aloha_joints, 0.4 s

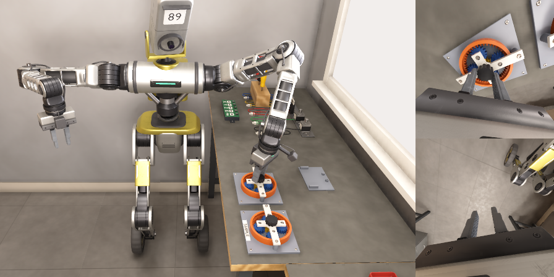R joints 122 93 -109 131 -83 101 6, 289 -360 116, 0 0 -100, -53 84 0, 30. L joints -42 134 16 101 -49 59 66, 410 329 56, -11 -10 -99, 73 -68 -1, 33. Torso joints 320. Base. Camera 1363 63 773, -86 7 -51, 6 100 4
[-0.729, 2.346, 0.287, 1.757, -0.864, 1.027, 1.148, 0.30, 2.128, 1.628, -1.906, 2.281, -1.449, 1.756, 0.105, 0.27, 0.320, 0.000, 0.000, 0.000]

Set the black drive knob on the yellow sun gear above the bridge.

[-0.733, 2.345, 0.287, 1.753, -0.864, 1.026, 1.145, 0.42, 2.127, 1.627, -1.906, 2.281, -1.450, 1.755, 0.106, 0.27, 0.320, 0.000, 0.000, 0.000]
